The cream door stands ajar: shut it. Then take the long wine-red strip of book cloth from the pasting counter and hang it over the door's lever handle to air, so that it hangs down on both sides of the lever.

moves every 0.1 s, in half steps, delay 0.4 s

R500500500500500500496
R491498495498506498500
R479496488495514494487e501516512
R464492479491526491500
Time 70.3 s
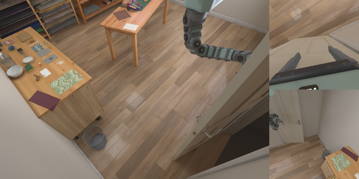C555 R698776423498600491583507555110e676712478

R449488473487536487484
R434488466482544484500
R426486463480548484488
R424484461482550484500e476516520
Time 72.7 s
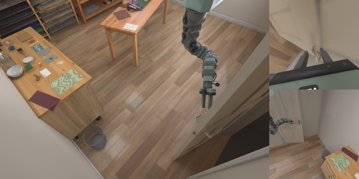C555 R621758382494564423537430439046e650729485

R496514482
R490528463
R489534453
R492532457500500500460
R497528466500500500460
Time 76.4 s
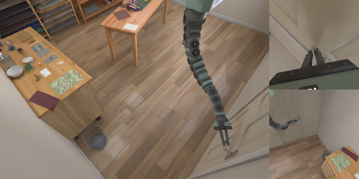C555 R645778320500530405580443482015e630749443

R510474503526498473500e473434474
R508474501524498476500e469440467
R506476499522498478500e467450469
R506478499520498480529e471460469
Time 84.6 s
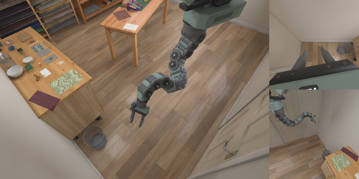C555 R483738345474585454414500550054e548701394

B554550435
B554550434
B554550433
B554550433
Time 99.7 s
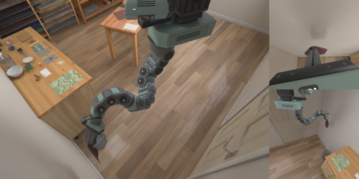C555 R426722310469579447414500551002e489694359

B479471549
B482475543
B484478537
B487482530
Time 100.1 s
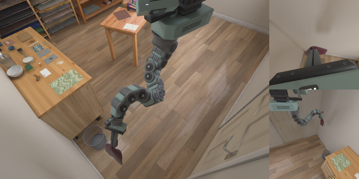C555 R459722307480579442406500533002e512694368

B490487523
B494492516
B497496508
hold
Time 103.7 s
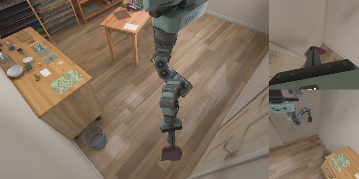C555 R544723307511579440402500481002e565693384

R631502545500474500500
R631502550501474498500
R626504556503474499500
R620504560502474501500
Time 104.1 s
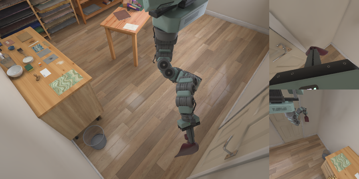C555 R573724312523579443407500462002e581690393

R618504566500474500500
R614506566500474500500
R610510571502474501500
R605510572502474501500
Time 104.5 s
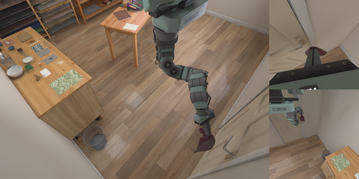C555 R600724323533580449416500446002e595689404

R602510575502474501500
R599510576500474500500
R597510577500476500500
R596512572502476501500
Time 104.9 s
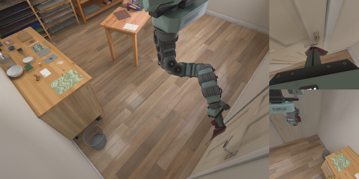C555 R623726338541580456427500431002e606689416

R597518560502478501500
R595526542502480501500
R584534510501486498500
R571540479499490497500
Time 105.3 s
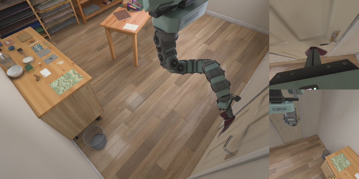C555 R644728354548580464441500420002e613691428

R556544456
R545544447
R524536439
R502528434
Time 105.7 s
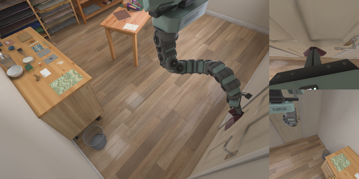C555 R663734360551581471451500413002e616695431

R475516432501500498500
R456506437e473528433
R446500440
R448496441
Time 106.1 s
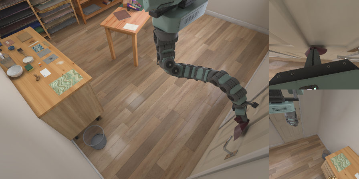C555 R671743350551581472453500412002e613702419

R446498442
R447500445
R448500445
R450502448
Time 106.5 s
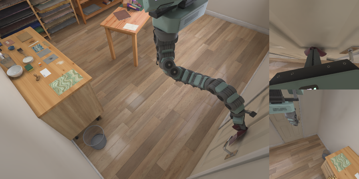C555 R663744337552581472452500412002e607706405

R454500452
R462500461
R478500479
R492498493
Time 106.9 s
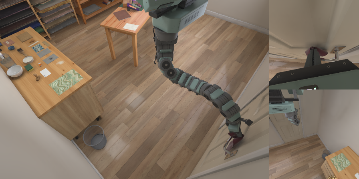C555 R652744325551581472452500412002e598705395

hold
hold
hold
hold
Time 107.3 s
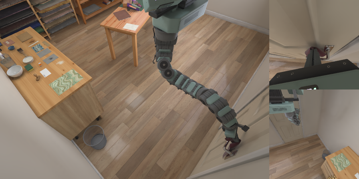C555 R646744319552581473452501412002e590704387

hold
hold
hold
hold
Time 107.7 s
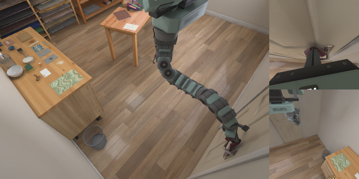C555 R646744319552581472452500412002e590704387

hold
hold
hold
R485498511
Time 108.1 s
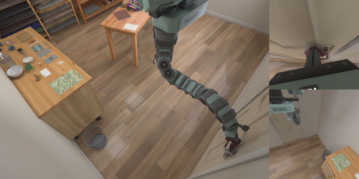C555 R646744319552581472452500412002e590704387

R469498524498500499500
R461506534
R460512536501502498500
R463520535497504497500
R465534535496504494500
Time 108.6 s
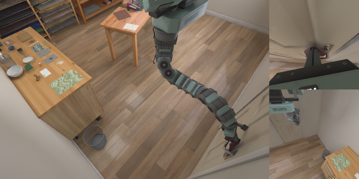C555 R644743320552581472452500412002e590704388

R469544531495506491500
R471548525495508491500
R477552525493506491500
R481554521494506489500
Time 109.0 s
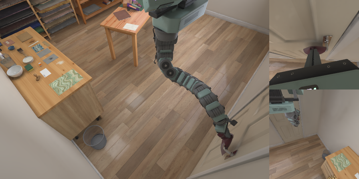C555 R635746327554579469451500413002e593708398

R489554511494508489500e490544541
R497552503493506491500e489544532
R505548493492504493500e490538524
R510550491494504493500e492534514
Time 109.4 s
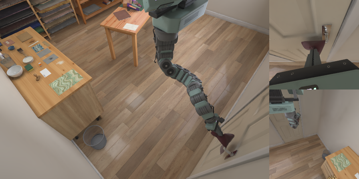C555 R630756333558573464447500415002e593717410

R511546487495504491500e491530512
R511544489495504491500e490530509
R511542489494504493500e492530510
R512536492496502494500e493524508
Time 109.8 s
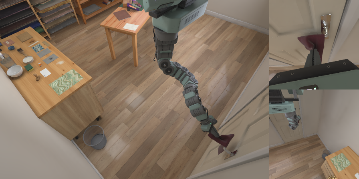C555 R630767333561567458444500417002e591726417

R506520491e494516500
hold
hold
hold
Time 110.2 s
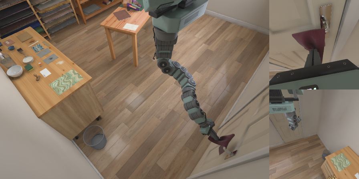C555 R632777330563563454442500419002e589732419

hold
hold
hold
hold
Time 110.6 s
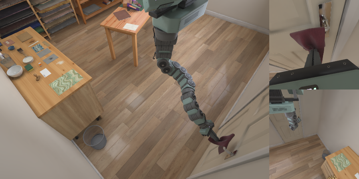C555 R633778330564562454441500419002e588734419

hold
hold
hold
R499500502500500500540
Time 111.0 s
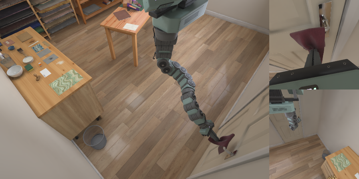C555 R633778330564562454441500419002e588734419

R499498502500500500540
R497498501500500500540
R497496503500500500540
R488490508500500500540
R481480516500500500540
R470472521500502500537
R464468527502504501540e499494523
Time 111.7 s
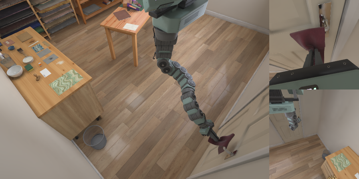C555 R632778330564562454441500419012e589734419

R454460534503510503540e504492534
R447452537504516506540e510482540
R447452537504518506540
R450458534505518504540
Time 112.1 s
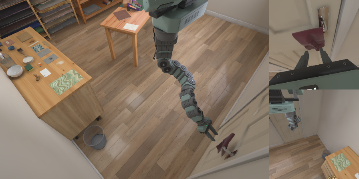C555 R627773333563562453441500420045e589732422

R462468526505514504534
R474478518503510503500
R488488508
hold
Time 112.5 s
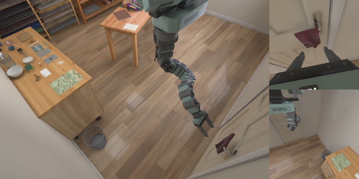C555 R616764341556565448432500426081e590729429

hold
hold
hold
hold
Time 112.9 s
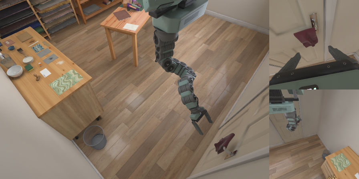C555 R612760345552567446428500431110e592726434

hold
hold
hold
hold
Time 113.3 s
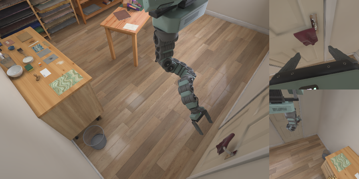C555 R612760344552567446428500431110e592726434

hold
hold
hold
hold
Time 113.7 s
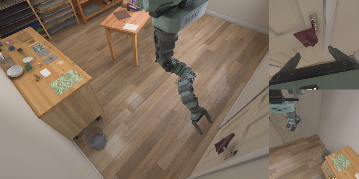C555 R612760344552567446428500431110e592726433

hold
hold
hold
hold
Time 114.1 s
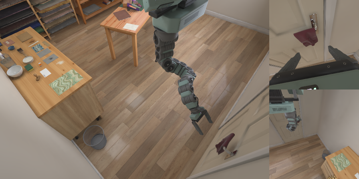C555 R612760344552567446428500431110e592726433

hold
hold
hold
hold
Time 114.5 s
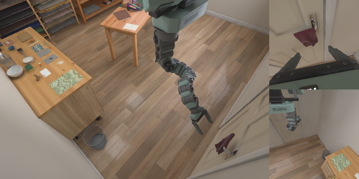C555 R612760344552567446428500431110e592726433

hold
hold
hold
hold
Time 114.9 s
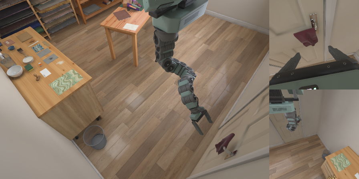C555 R612760344552567446428500431110e592726433

hold
hold
hold
hold
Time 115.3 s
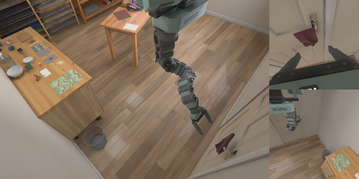C555 R612760344552567446428500431110e592726433

done
